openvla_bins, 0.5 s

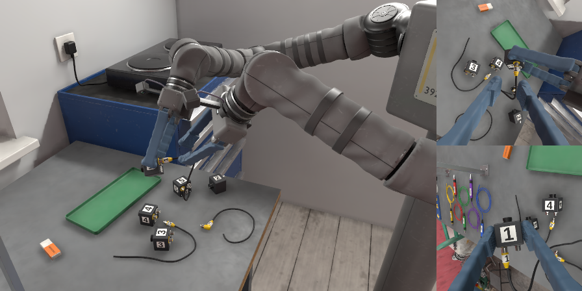R -146 36 792, -32 94 -9, 9 13 99, 38. L -62 10 724, -58 47 66, -6 -84 54, 25. Camera 628, -1 -86 -51

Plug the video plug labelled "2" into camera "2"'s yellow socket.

82 140 173 178 74 134 59 113 182 175 89 135 186 46
